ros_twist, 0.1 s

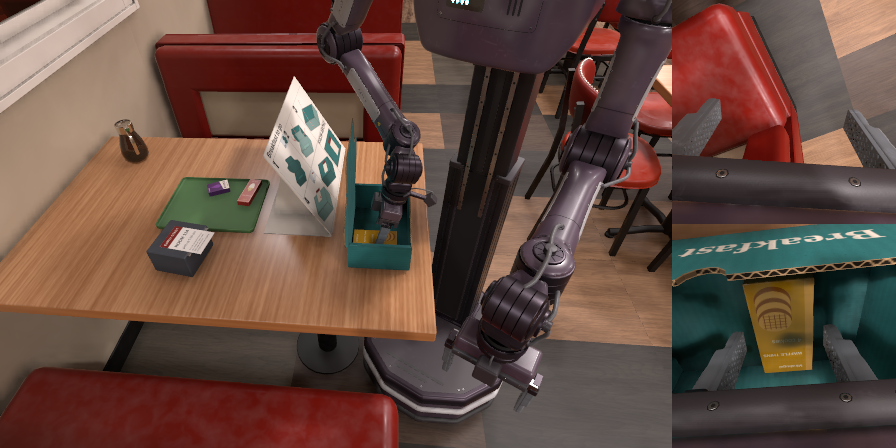R 159 -158 48, 11 -20 -97, 87 48 0, 69. L 468 217 164, 0 0 -100, 0 100 0, 110. Base. Camera 847 229 835, -57 -44 -69, -58 81 -4

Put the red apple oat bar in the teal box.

right_twist: {linear: {x: 0.048, y: 0.027, z: 0.231}, angular: {x: 0.02, y: -0.07, z: -0.40}}
right_gripper: {position: 0.069}
left_twist: {linear: {x: 0.000, y: 0.000, z: 0.000}, angular: {x: 0.00, y: 0.00, z: 0.00}}
left_gripper: {position: 0.110}
cmd_vel: {linear: {x: 0.000, y: 0.000}, angular: {z: 0.00}}
